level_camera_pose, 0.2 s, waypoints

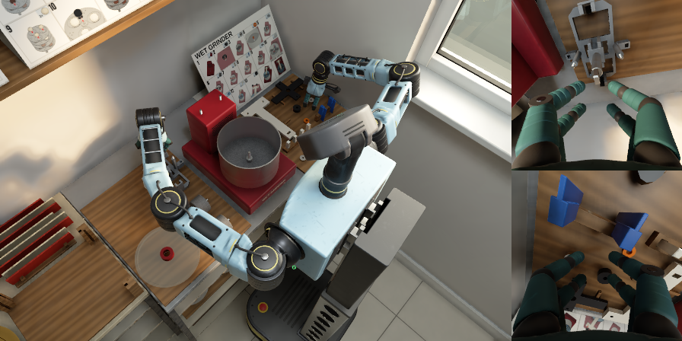R 237 1244 1088, -8 100 4, -35 0 -94, 32, tips 19 -24 131, 19 24 131, -19 24 131, -19 -24 131. L -334 1130 778, -15 97 21, -83 0 -56, 30, tips 19 23 131, 19 -23 131, -19 -24 131, -19 23 131. Base. Camera 1311, 1 85 52, 100 -1 0
R559811522492600504465500406032t500500500i500500500m500500500r500500500 L416782445485597521417500444030t500500500i500500500m500500500r500500500 B500500500

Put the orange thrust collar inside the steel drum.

R554810514493600506441500419032t500501500i500499500 L416782444485597521417500444030
